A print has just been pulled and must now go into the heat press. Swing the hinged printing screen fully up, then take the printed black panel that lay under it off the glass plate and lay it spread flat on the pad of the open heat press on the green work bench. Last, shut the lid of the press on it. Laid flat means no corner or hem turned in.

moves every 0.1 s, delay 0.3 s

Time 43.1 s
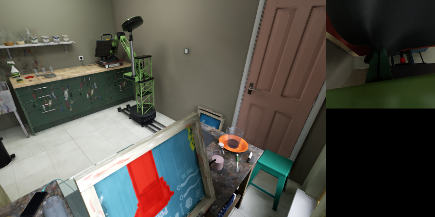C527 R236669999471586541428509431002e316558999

hold
hold
hold
hold
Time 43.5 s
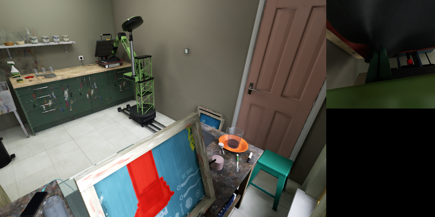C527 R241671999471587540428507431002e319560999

R503504503499500500500
R508509507498500501500
R513517513497500501500
R517523516496500501500
R515527515496500502500
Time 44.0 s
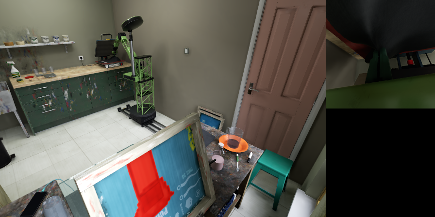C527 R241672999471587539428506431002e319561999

R513527512497500501500
R509523507
R505518504
R502513502
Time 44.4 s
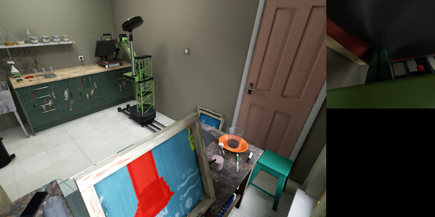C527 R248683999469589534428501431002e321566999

R501508502500500501518
R501503500
R502499499500500500535
R501500499
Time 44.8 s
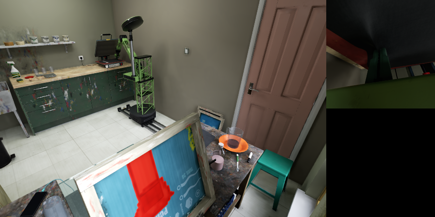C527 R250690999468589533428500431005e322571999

R501500499
hold
hold
R501497498499500500504
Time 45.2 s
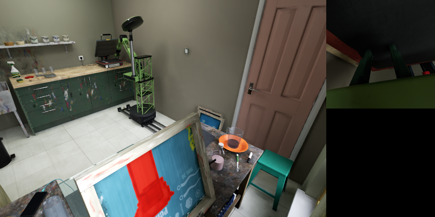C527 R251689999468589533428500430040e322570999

R503490496499500500511
R505478491499502500500
R506468485499505501507
R505462477498508503500
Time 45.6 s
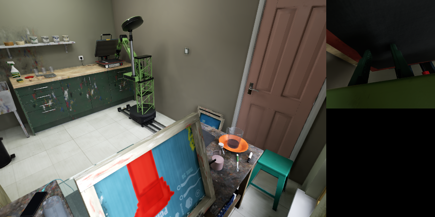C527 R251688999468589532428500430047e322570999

R504461472496510504503
R503461469495512504500
R502461468495513504500
R499463468495514505500
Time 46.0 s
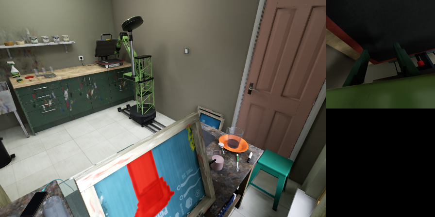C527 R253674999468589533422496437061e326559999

R497465468494515506503
R496467468494516506500
R495467468494516505500
R495468469494515505500
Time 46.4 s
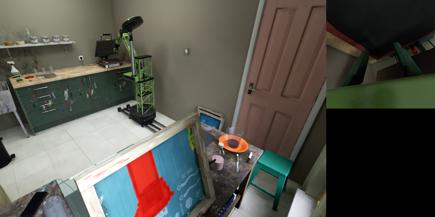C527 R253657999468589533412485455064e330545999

R495468469494515506503
R495468469494516506500
R495468469494516505500
R495469470495515505500
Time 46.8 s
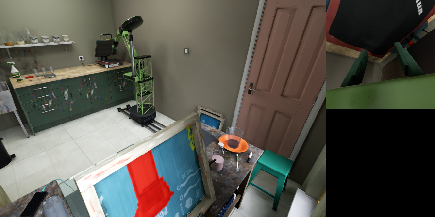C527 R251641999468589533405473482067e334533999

R495471472495513505500
R497478479496510504500
R498487487497507503500
R499495494
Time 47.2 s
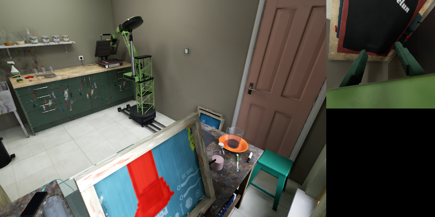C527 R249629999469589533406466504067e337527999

R500498498
hold
hold
R498493499499502501503
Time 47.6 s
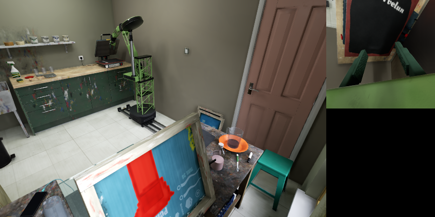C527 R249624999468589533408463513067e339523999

R494483498498506502505
R490470496497510504500
R487459495496513506500
R486452494496515508500
R485450494496516508500
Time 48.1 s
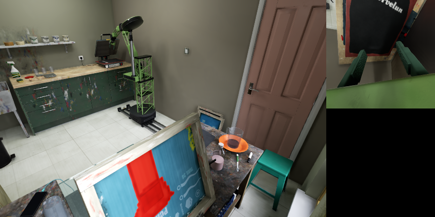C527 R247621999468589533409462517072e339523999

R486448497496515507500
R486448501496513507500
R487447505496512506500
R488447509497511505500
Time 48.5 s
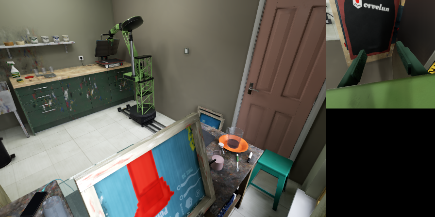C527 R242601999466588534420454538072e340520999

R488449513497509504500
R486452515498507504500
R480459520499505503500
R475467525500503502500
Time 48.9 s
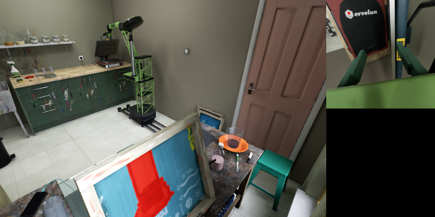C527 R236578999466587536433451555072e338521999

R473478529500501501500
R473487529500500500489
R474502527
R476518524501500500480
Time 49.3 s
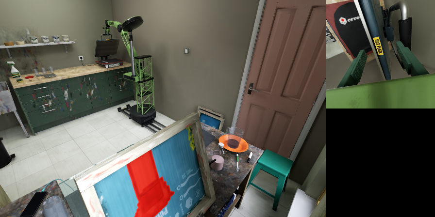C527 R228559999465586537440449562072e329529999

R481525520
R486525515
R490520511
R495513506
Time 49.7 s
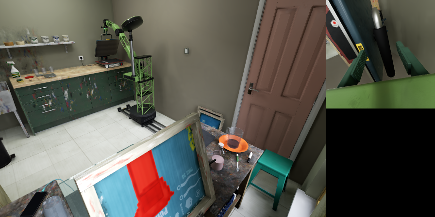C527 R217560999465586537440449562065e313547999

R498506502
R499501501
hold
R500500500500500500460
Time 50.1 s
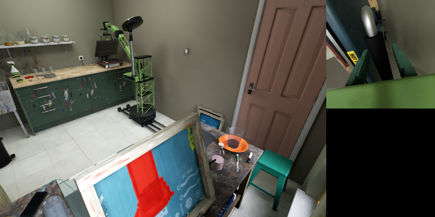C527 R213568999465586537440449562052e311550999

hold
hold
hold
hold
